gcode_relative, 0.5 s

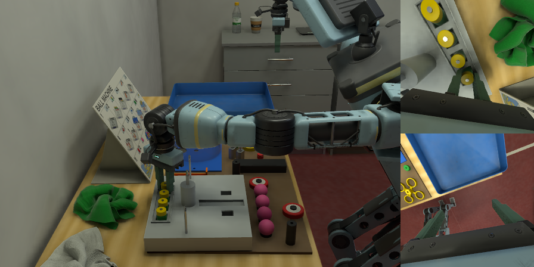R 380 -486 294, 0 0 -100, 0 -100 0, 110. L 691 284 71, 0 0 -100, 87 -50 0, 26. Base. Camera 408 1302 728, 15 -89 -42, -99 -16 -3

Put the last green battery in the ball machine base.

T2 G91 G1 X0.0 Y0.0 Z-1.8 A0.4 B0.3 C0.0 S40.6
